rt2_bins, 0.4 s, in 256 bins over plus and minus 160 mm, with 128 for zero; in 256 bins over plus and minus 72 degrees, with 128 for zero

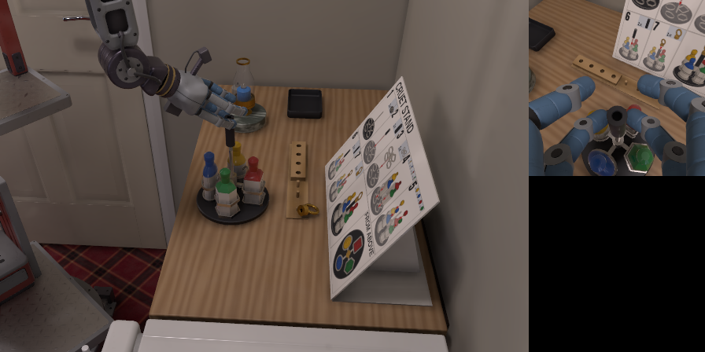R 494 433 244, 27 74 -62, 94 -34 1, 36, tips 18 -26 146, 18 26 147, -18 15 150, -18 -15 150. Base. Camera 1194 -200 827, -54 56 -62, 72 69 0

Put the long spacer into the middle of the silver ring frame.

0 129 128 124 128 128 128 182 128 128 128 128 128 128 128 128 128 128 128 128 128 128 128
